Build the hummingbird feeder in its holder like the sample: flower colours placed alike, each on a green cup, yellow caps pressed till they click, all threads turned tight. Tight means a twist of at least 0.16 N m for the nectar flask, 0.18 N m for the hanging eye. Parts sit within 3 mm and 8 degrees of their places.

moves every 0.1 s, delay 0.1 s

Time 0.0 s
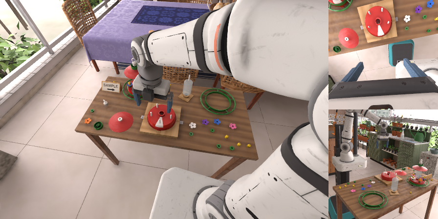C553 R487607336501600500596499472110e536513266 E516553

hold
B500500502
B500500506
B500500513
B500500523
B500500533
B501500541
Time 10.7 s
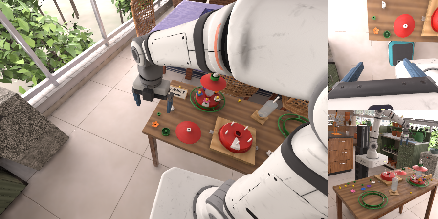C553 R487607336501600500596499472110e536513266 E516553

E463499
E428499
E396498
E375498
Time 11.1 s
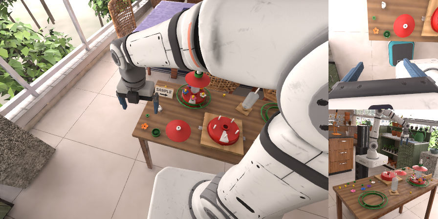C553 R469607333501600500599499489110e530513272 E506553

E371498
E383498
E412499
E448499
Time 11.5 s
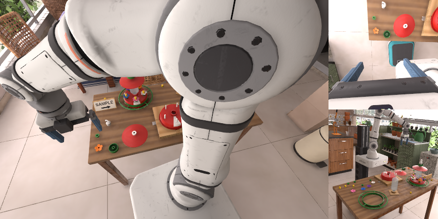C552 R423607306501600500591499540110e507513283 E476552

hold
hold
hold
hold
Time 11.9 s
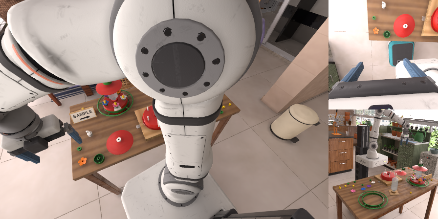C552 R415607296501600500586499552110e500513284 E469552

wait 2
R505502504500499500500
R511505510500498500460
R521509520500496500460
R529512528500494500460
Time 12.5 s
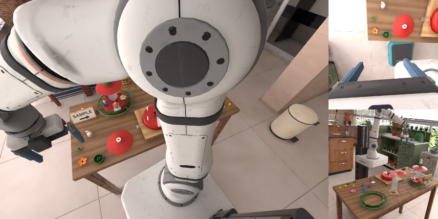C552 R418609299501600500584499554110e503513284 E469552

R535515534500493500500
R537516537501492500500
R537517538501492500500
R537516538501492500500
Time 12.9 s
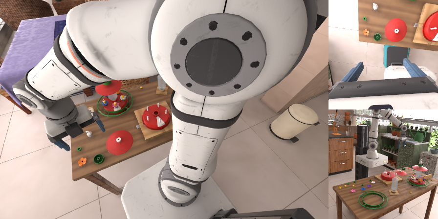C552 R431614311500600499579500561110e509512284 E469552

R536517539501492500460
R535517540501492499460
R534517540501492499460
R534516541502492499460
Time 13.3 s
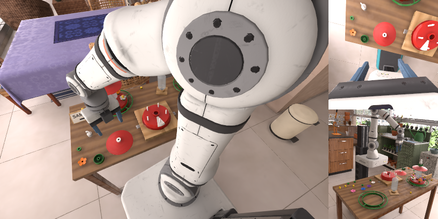C552 R446621327500600499571501570075e511512283 E469552

R534516542502492500460
R533516542501492500460
R532517543501492499468
R532517543501492499500
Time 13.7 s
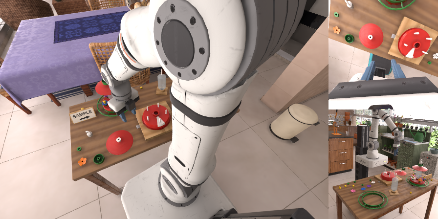C552 R460628344499600499563501578039e507513287 E469552

R531517544501492499500
R530516545501492499500
R529516545501492499500
R529516545501492499500
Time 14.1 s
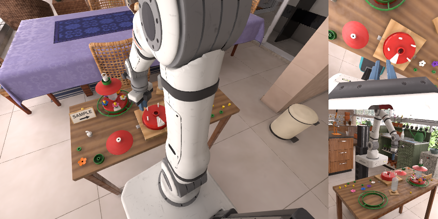C552 R473635362500600499553501585016e503514300 E469552

R529517546501492499500
R528517547501492499500
R527517547501492500500
R526516547501492500500
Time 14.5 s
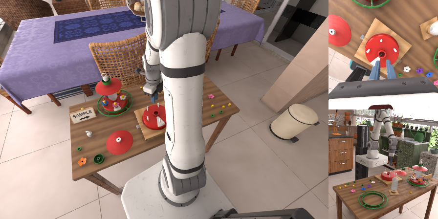C552 R485643381500600499543501590016e502519317 E469552

R525516547501492499500
R524517548501492499500
R523517548501492500500
R523517549501492500500
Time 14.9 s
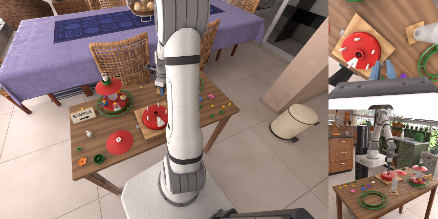C552 R496650401500600500532500595016e505526334 E469552

R522516549501492499500
R522516549501492499500
R521517549500492500500
R520517550500492500500
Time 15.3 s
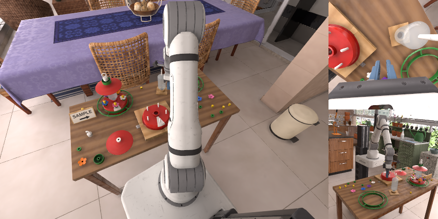C552 R505657421500600500521500598016e508538349 E469552

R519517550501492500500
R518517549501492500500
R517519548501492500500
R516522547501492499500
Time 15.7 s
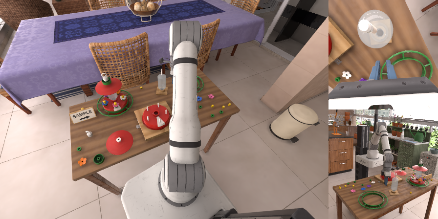C552 R513664442499600499509501600016e512554364 E469552

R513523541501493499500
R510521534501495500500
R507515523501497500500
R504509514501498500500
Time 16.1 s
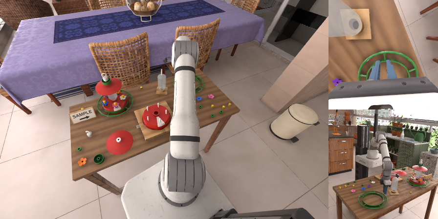C552 R519673459500600499499501600016e515574375 E469552

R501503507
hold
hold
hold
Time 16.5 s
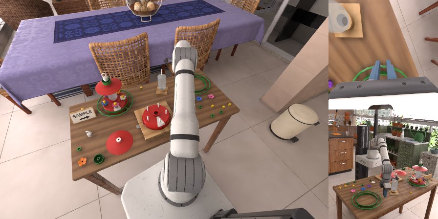C552 R520676463500600500497500600016e516580377 E469552

hold
R506500498
R514499496
R524499494
R529499493
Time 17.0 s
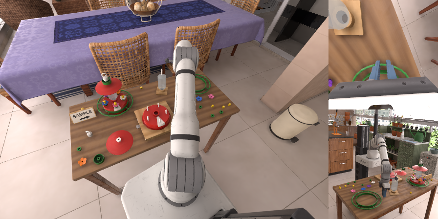C552 R523676462500600500497500600016e517579377 E469552

R525499494
R516499495
R507500497
hold
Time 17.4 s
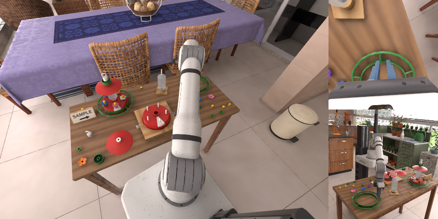C552 R533675460500600500498500600016e523577376 E469552

hold
hold
R497504498499499500500
R494508495
R494510495500499500500
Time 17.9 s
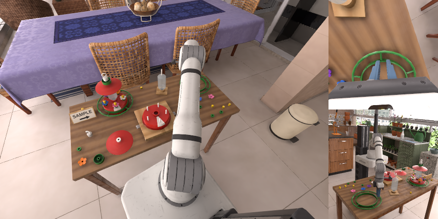C552 R532676459500600499497501600016e523577376 E469552

R496509496
R498512498
R499515500
R500513500
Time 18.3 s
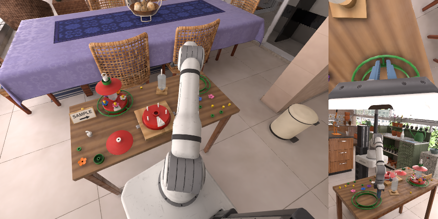C552 R531681458500600500496500600016e522577376 E469552

R500509500500500500484
hold
hold
hold
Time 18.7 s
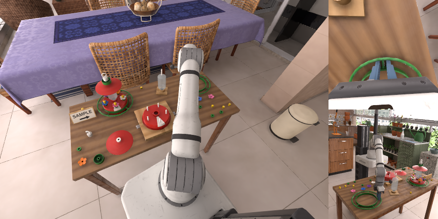C552 R531685458500600499496501600012e522580377 E469552

hold
hold
R500499500
R500493499
R499485497500501500500
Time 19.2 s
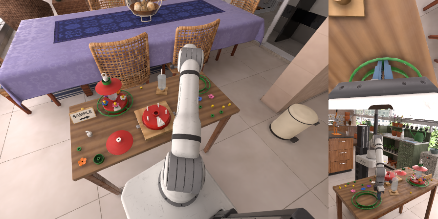C552 R531685458500600499496501600004e522580377 E469552

R495479489500505499500
R489475480500509499500
R482474469500514500500
R477475462500518500500
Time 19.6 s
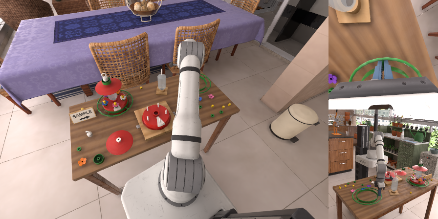C552 R528677453500600500503500600004e520570373 E469552

R473476459499520500500
R471476459499521500500
R470476461499521500500
R468477462499521501500
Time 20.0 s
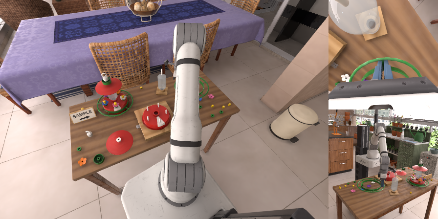C552 R518667437501600500531500595004e515551362 E469552

R466478463499521501500
R464480464499521500500
R461487465499522500500
R459494466499523500500
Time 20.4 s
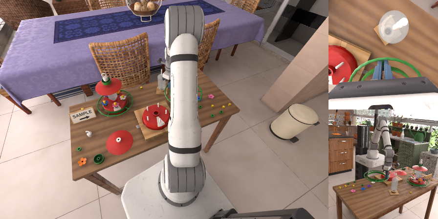C552 R504657421500600500559500581004e508538350 E469552

R457499467499523500500
R457499469500522501500
R461501474500519501500
R467504480499516500500
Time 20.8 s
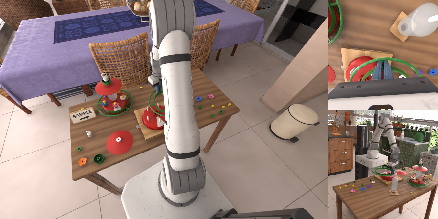C552 R486656407501600500582500557004e499532341 E469552

R477512487499511500500
R487519493500506500500
R495518498500502501500
R498514499
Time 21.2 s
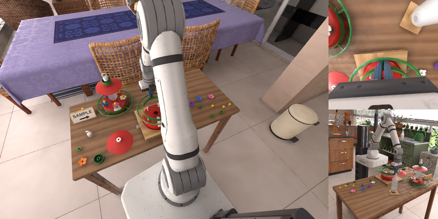C552 R476660401501600500591499542004e494532341 E469552

R500507499
hold
hold
hold
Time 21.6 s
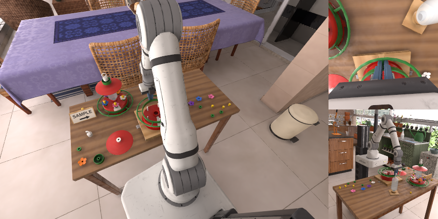C552 R475664401500600500591500542004e493534343 E469552

R499504497
R498507494
R498509494
R498509496
R499508498
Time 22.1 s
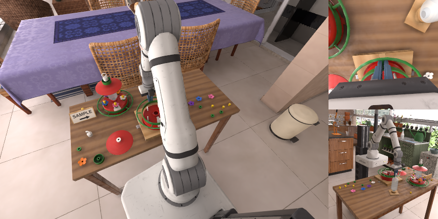C552 R475667399500600500591500542004e492535343 E469552

R500507499
R501509499
R500513499
R500513500
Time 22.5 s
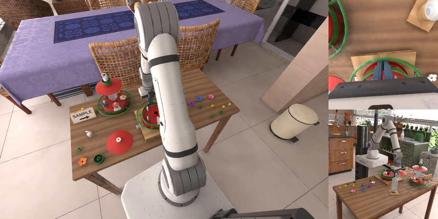C552 R475670398500600500591500542004e492537345 E469552

R500511500
R501509500
R500507500
R500503500
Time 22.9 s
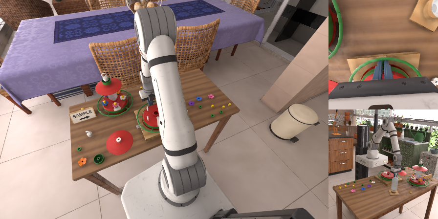C552 R475676398500600500591500542004e491539348 E469552

hold
hold
R500499500500500500511
hold
R500498500
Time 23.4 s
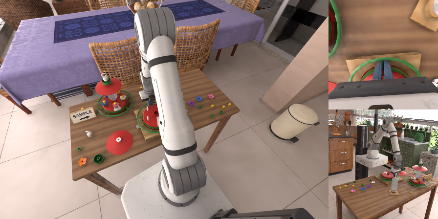C552 R475676398500600500591500542005e490540348 E469552

R500496500
R500490500
R501484499
R504475500500501500500
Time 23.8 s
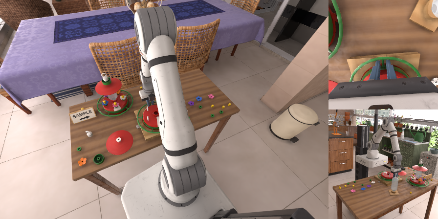C552 R475674398500600500591500542015e491539347 E469552

R510468501500501500519
R524467501500502500500
R537471500500502500500
R546481499500503500500
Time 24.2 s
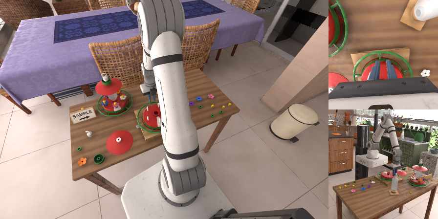C552 R480662399500600500591500540022e496532340 E469552

R550492497500504499500
R551505493499504499500
R551514491499503499500
R550520487500503500500
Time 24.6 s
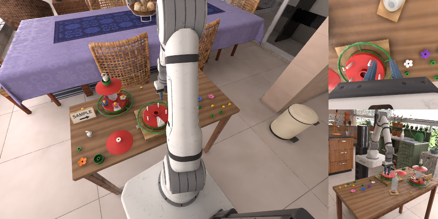C552 R503659397500600499594500535034e508529338 E469552

R548521483500504500500
R546522480500504499500
R544522478500504499500
R538520479500503499500
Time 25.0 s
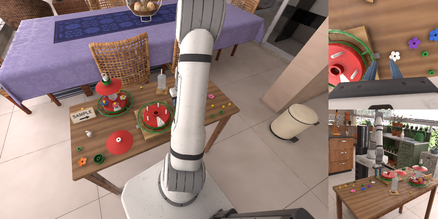C552 R520667391500600499595501531034e516530340 E469552

R531516481500502499500
R521511486
R513507490500501499500
R506504496
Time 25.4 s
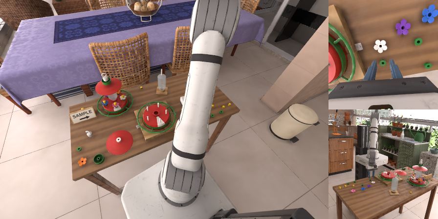C552 R534674383500600499596500528034e524532341 E469552

R502501499500501500500
R500500500
hold
R499501499500498500500
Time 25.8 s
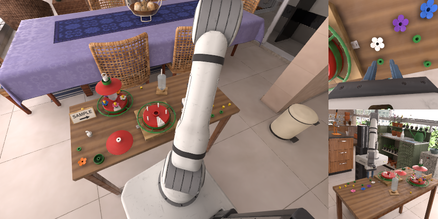C552 R535675382500600500596500527034e525532341 E469552

R498505497500491500500
R496510493500485500500
R496513493500484500500
R497513495500488500500
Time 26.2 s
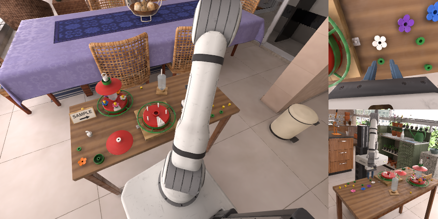C552 R534677380500600500593500538034e525533343 E469552

R499513497500494500500
R500512499
R500509500
R500506500500500500466
